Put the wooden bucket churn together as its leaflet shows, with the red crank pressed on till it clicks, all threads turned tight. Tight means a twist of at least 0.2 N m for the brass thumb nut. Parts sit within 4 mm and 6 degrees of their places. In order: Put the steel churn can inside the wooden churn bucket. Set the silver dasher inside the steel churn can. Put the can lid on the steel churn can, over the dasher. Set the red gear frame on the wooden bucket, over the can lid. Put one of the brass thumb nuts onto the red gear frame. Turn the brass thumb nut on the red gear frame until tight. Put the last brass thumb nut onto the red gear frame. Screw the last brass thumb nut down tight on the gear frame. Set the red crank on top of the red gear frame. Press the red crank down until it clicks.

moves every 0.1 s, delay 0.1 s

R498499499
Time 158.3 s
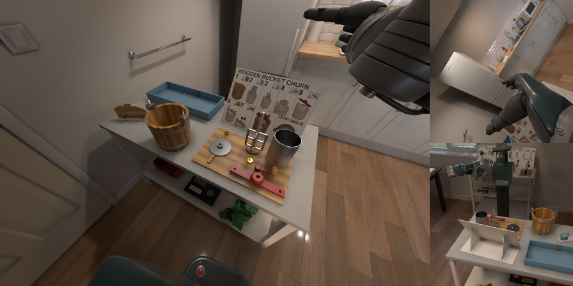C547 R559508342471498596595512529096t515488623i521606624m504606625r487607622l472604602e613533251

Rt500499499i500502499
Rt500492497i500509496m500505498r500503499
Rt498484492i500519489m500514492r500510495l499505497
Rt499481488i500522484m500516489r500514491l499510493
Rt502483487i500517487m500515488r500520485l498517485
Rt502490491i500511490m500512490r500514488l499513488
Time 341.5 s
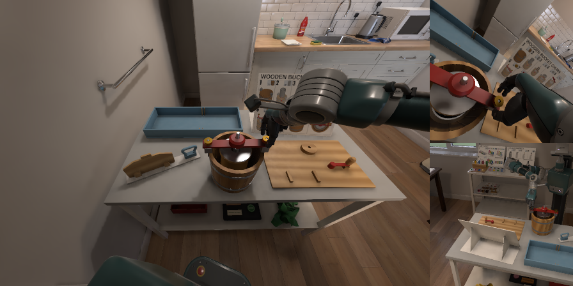C547 R542579331500600500510500600044t515517624i524577625m506575626r490541559l478541553e606521257

Rl500500503
Ri500499500r500500502l500500502
R493500498500499500500r500500502
R484500496r500500502
R482500492501499499500r500500502l500500501
R489499487
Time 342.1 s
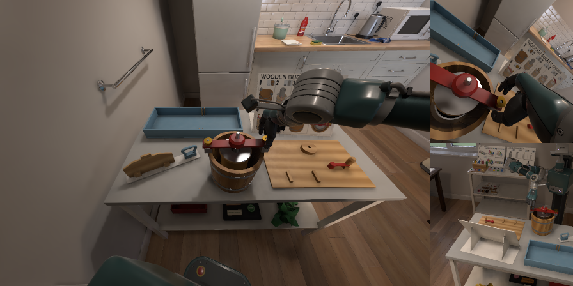C547 R538579330500600500509500600047t515516624i524578625m506578626r490541565l478540558e604520259

R503499486
R518500489l501499501
R526501495m500497499
R525501501m499492499e512506483
R513501505499501500500m500494499
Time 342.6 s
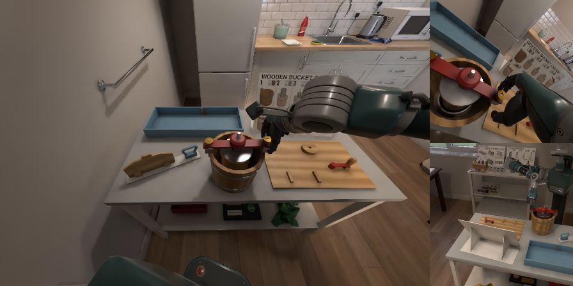C547 R544579326500600501508499600051t515516624i525583626m506579625r490541566l479539559e610523251

R495500509i499494500m500499500
R480500509i500498500
R472500504i500500499
R475499497i500501500m500501500
R487499491
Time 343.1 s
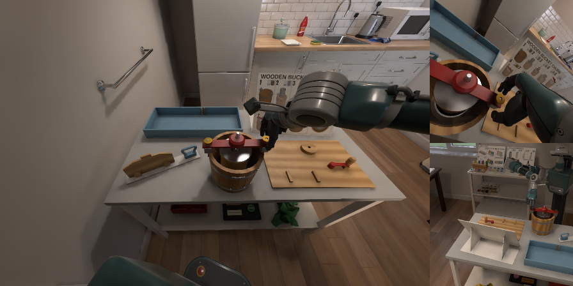C547 R538579329500600500508500600046t515516624i524577625m506577625r490541566l479539560e604520258

R503499489
R518500490
R526500495e515506478
R525501500m499492499
R513501505
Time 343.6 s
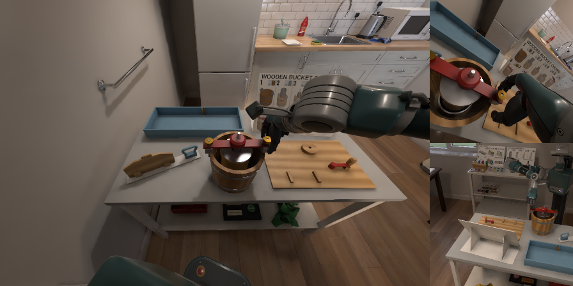C547 R544579326500600501508499600051t515516624i525583626m506580625r490541566l479539560e609522250

R496501509i499494499m500499500
R480500509i500498500
R471500504m500501500
R475499497i500501500
R487499491
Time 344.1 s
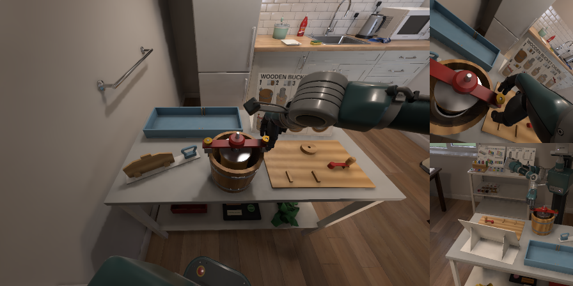C547 R538580329500600500508500600047t515516624i524577626m506578625r490541566l479539560e604520258

R503499489
R519499491e514504480
R526500495e515506478
R525501500m499493499e512507483
R513501505i499494500m499495499
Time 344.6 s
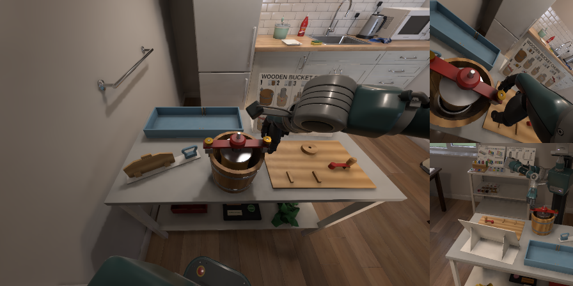C547 R544579326500600501508499600051t515516624i525584625m506579625r490541566l479539560e609522251

R495500509i499494500m500499500
R480499509i500498500
R471500504
R475500497i500501500
R487500491
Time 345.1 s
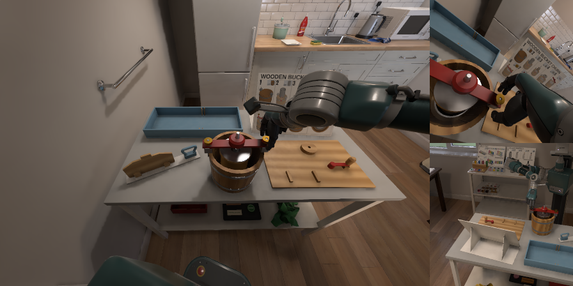C547 R538579329500600500508500600046t515516624i524577625m506577625r490541566l479539560e604520258

R504499489
R519499490
R526500495e515506478
R525501500m498493499
R513501505i498495500m499495499
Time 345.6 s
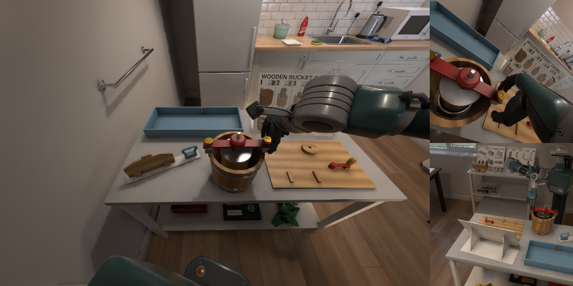C547 R544579326500600501508499600051t515516624i525583625m507579625r490541566l479539560e609522250

R495500509i499494500m500499500
R480500509i500498500
R471500504
R475500497i500501500m500501500
R487499491
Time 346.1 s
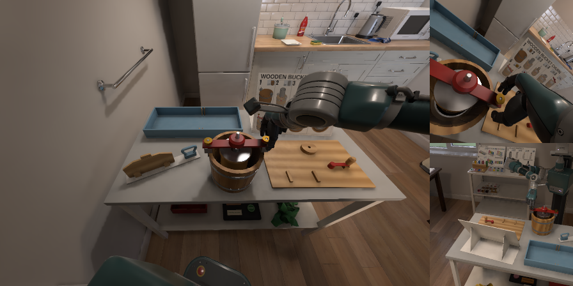C547 R538579329500600500508500600047t515516624i524577625m506577625r490541566l479539560e604520258

R503499489
R519499490e514504480
R526500495m499497500e515506478
R525501500m499492499
R513501505i498494500
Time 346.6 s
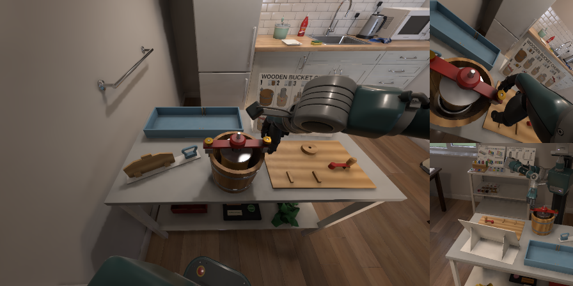C547 R544579326500600501508499600051t515516624i525584626m506580626r490541566l479539560e609522251

R495500509i499493499m500499499
R480499509i500498500m500501500
R471500504
R475500497i500501500
R487499491i500501500
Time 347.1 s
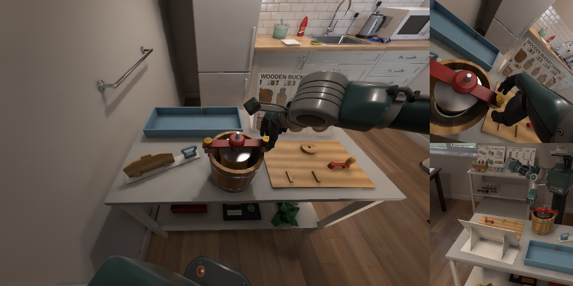C547 R538580329500600500508500600047t515516624i524577625m506578625r490541566l479539560e604520258

R504499489e506499490
R519500491e513503480
R525501495
R524500500m499492499
R513500505i498495500
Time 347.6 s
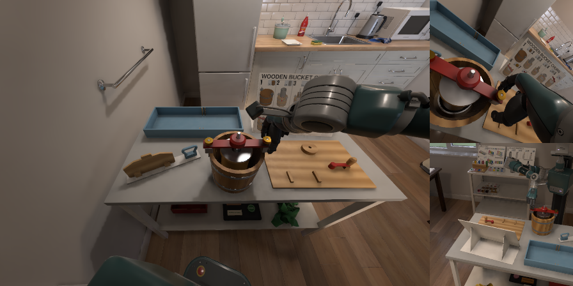C547 R544579326500600501508499600051t515516624i525583626m506580625r490541566l479539560e609522251

R496500509i499494500m500499500
R480500509i500498500
R471501504
R475500497i500501500
R487499491
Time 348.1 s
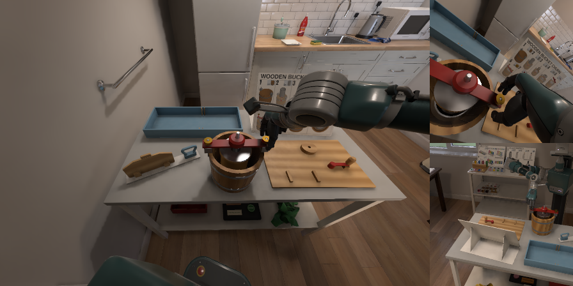C547 R538580329500600500508500600047t515516624i524577626m506577625r490541566l479539560e604520258

R504499489
R519500490e514504480
R526500495e515505478
R525500500m498493499
R513500505i499494499m499495499
